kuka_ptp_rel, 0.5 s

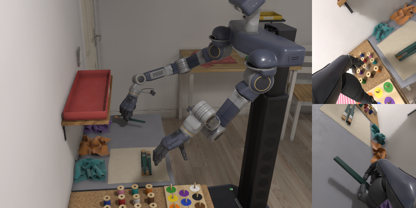R joints 54 58 -85 69 82 -51 -59, 579 -248 47, 18 -11 -98, 49 87 -1, 4, tips 18 33 107, 19 58 109, 6 45 65, -10 42 58, -22 41 53. L joints -9 37 48 106 -1 -105 -46, 479 335 182, 0 0 -100, -99 11 0, 96, tips 15 12 123, 21 -106 124, 4 -106 125, -13 -107 122, -28 -104 102. Torso joints 580. Base. Camera 751 1352 942, -18 -88 -44, -98 20 0

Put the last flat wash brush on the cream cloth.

R: PTP_REL {A1 -7.12, A2 -4.20, A3 -3.74, A4 13.63, A5 -35.56, A6 1.16, A7 52.07}
R: GRIP(0.0)
L: PTP_REL {A1 0.05, A2 0.12, A3 -0.06, A4 0.04, A5 -0.07, A6 -0.14, A7 0.00}
